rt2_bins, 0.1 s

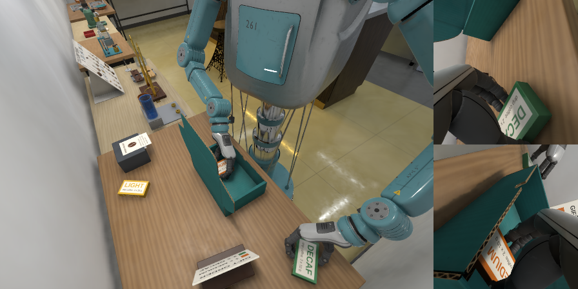R 358 26 26, 42 -11 -90, 25 97 0, 59, tips 15 14 124, 21 94 127, 4 82 126. L 406 399 20, 40 17 -90, -39 92 0, 56, tips 16 -8 125, 21 -80 126, 4 -79 125. Base. Camera 635 351 631, -43 -51 -74, -71 70 -7

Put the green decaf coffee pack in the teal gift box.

0 128 128 128 128 128 128 138 128 128 128 128 128 128 128 128 128 128 128 128 128 128 128 152 128 126 128 128 129 128 128 128 128 128 128 128
